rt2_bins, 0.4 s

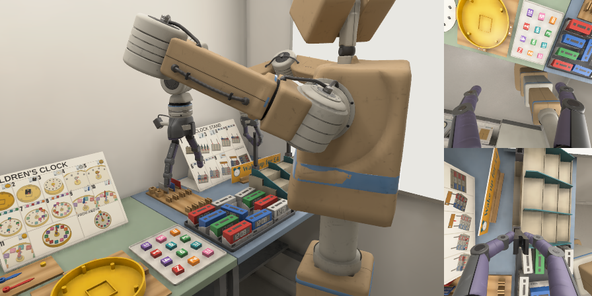R 449 -481 235, -13 -30 -95, -95 30 3, 10, tips 0 -12 145, 0 14 146. L 368 179 338, 0 0 -100, 0 -100 0, 126, tips 0 75 146, 0 -74 147. Base. Camera -103 826 636, 46 -84 -29, -88 -48 -3

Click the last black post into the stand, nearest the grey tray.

0 128 129 125 128 128 128 255 128 128 128 128 128 128 128 128 128 128 128 128 0 128 128 128 128 128 128 128 128 128
